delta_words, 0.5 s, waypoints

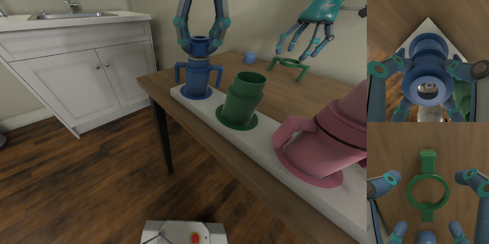R 368 120 442, -1 100 -1, -97 -1 26, 86, tips 0 -50 123, 50 0 123, 0 50 123, -50 0 123. L 34 64 298, 0 100 0, 78 0 63, 52, tips 0 33 122, 33 0 122, 0 -33 122, -33 0 122. Base. Camera 999, 0 71 71, 100 0 0

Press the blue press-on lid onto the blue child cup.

R right 0 tipaway 0 open 1t500500500i500500500m500500500r500500500 L right 1 down 7 near 2 tipaway 5 tipright 1 close 15t500474489i464500481m500536482r536500481 B500500500
